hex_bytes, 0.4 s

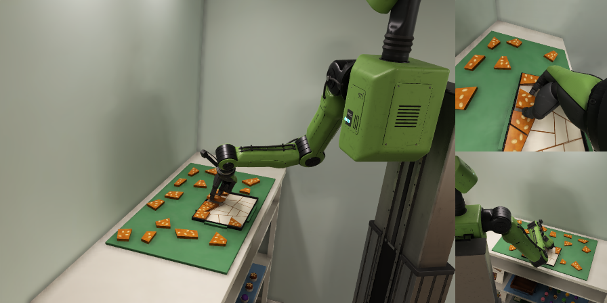R 10 724 1434, -32 95 3, 49 14 86, 21, tips 15 21 125, 15 71 126, 6 43 68, -10 41 60. Base. Camera 1618, 3 36 93, 100 -7 0

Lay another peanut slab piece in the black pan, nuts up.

8047EB85F8107E180BF0B800800800800800800800800800800800800800800800
